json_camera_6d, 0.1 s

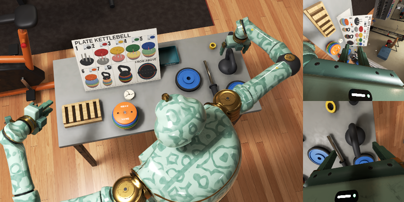R 426 -258 1551, -1 40 92, 100 -8 5, 110. L -409 22 1181, 32 -47 82, 22 -81 -54, 26. Base. Camera 1462, 0 -40 -92
{"right": {"position": [0.426, -0.258, 1.551], "rotation": [-0.096, -0.912, 0.398, 0.995, -0.084, 0.047], "gripper": 0.110}, "left": {"position": [-0.409, 0.022, 1.181], "rotation": [-0.921, -0.358, 0.156, 0.222, -0.809, -0.545], "gripper": 0.026}, "base": [0.000, 0.000, 0.000]}

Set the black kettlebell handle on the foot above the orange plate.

{"right": {"position": [0.428, -0.252, 1.557], "rotation": [-0.087, -0.913, 0.399, 0.996, -0.076, 0.043], "gripper": 0.070}, "left": {"position": [-0.409, 0.022, 1.181], "rotation": [-0.921, -0.358, 0.156, 0.222, -0.809, -0.545], "gripper": 0.026}, "base": [0.000, 0.000, 0.000]}
